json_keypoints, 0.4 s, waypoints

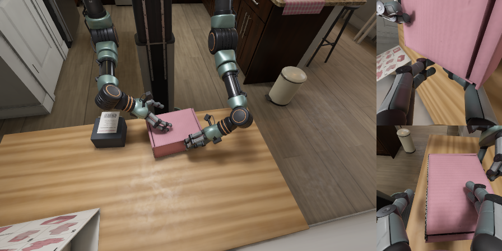R 375 -38 890, 0 78 -62, 100 5 7, 106, tips 0 -61 146, 12 59 147, -12 65 146. L 517 44 848, -3 -77 -64, -11 64 -76, 12, tips 0 15 145, 12 -14 147, -12 -14 147. Base. Camera 868 -95 1506, -56 19 -81, 24 97 6
{"right": {"points": [374.9, -131.7, 964.4, 312.3, -41.1, 885.4, 437.8, -34.4, 894.0], "thumb": [0.0, -60.8, 146.0], "index": [11.5, 59.2, 147.1], "middle": [-11.5, 65.4, 145.8]}, "left": {"points": [521.1, 136.3, 924.4, 515.4, 54.1, 835.7, 519.0, 33.5, 860.4], "thumb": [0.0, 15.2, 145.5], "index": [11.5, -14.3, 146.8], "middle": [-11.5, -14.2, 146.6]}, "base": [0.0, 0.0, 0.000]}

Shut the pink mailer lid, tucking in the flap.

{"right": {"points": [374.0, -131.1, 958.5, 318.4, -40.2, 880.7, 427.9, -34.3, 886.8], "thumb": [0.0, -60.5, 146.0], "index": [11.5, 59.6, 147.0], "middle": [-11.5, 53.4, 147.9]}, "left": {"points": [520.8, 136.7, 924.8, 515.5, 54.7, 835.9, 519.0, 34.0, 860.7], "thumb": [0.0, 15.4, 145.4], "index": [11.5, -14.2, 146.8], "middle": [-11.5, -13.5, 146.6]}, "base": [0.0, 0.5, 0.000]}
